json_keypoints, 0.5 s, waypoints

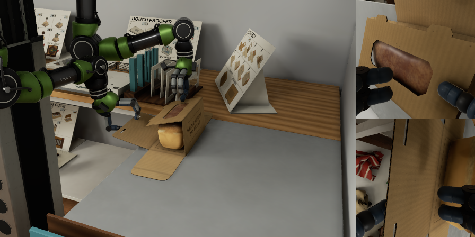R 254 149 34, 71 28 -65, 61 23 76, 46, tips 0 -32 130, 12 31 130, -12 31 131. L 392 233 122, 12 -64 -76, -2 76 -64, 46, tips 0 32 130, 12 -31 131, -12 -31 130. Base. Camera 797 -861 548, -32 86 -40, 93 36 2
{"right": {"points": [168.7, 115.9, 111.3, 233.9, 141.5, 8.4, 273.8, 156.6, 58.6], "thumb": [0.0, -32.3, 129.8], "index": [11.5, 30.7, 130.3], "middle": [-11.5, 30.8, 130.7]}, "left": {"points": [377.2, 309.3, 213.1, 391.3, 258.2, 100.5, 392.8, 207.5, 143.1], "thumb": [0.0, 32.1, 129.5], "index": [11.5, -31.3, 130.8], "middle": [-11.5, -31.3, 130.2]}, "base": [0.0, 0.0, 0.000]}

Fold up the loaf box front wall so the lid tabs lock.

{"right": {"points": [215.5, 116.1, 193.0, 280.9, 142.2, 90.4, 320.4, 157.7, 140.6], "thumb": [0.0, -31.9, 129.7], "index": [11.5, 31.0, 130.3], "middle": [-11.5, 31.5, 130.9]}, "left": {"points": [376.5, 309.9, 212.4, 390.7, 259.1, 99.5, 392.1, 207.6, 142.9], "thumb": [0.0, 33.0, 129.2], "index": [11.5, -31.7, 130.0], "middle": [-11.5, -31.4, 130.1]}, "base": [-0.1, 0.1, 0.000]}
